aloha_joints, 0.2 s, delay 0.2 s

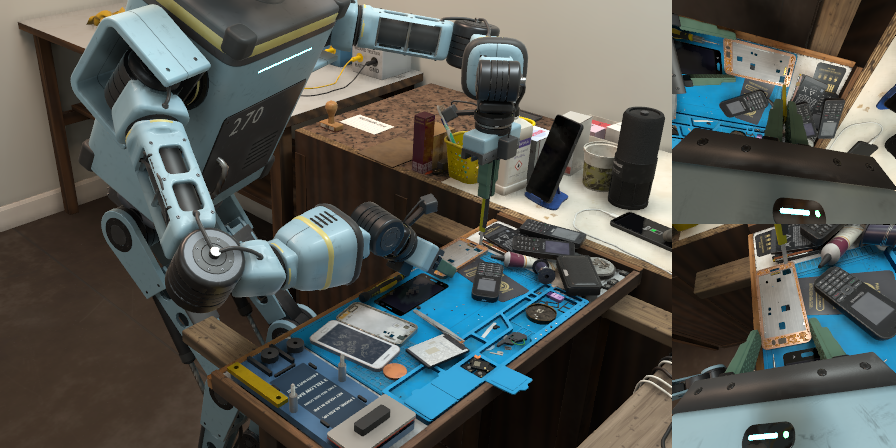R joints 77 33 -79 106 -119 38 -7, 459 28 781, 19 75 -64, 97 -26 -1, 67. L joints 107 32 -80 99 82 -96 51, 511 134 898, 0 0 -100, 27 96 0, 6. Torso joints 399. Base. Camera 945 -1145 1535, -45 76 -47, 86 51 0
[1.866, 0.551, -1.401, 1.723, 1.430, -1.671, 0.884, 0.05, 1.340, 0.572, -1.373, 1.850, -2.081, 0.657, -0.130, 0.61, 0.399, 0.000, 0.000, 0.000]

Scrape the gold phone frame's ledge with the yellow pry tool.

[1.867, 0.532, -1.399, 1.693, 1.425, -1.667, 0.872, 0.00, 1.340, 0.573, -1.375, 1.849, -2.083, 0.659, -0.133, 0.52, 0.399, 0.000, 0.000, 0.000]
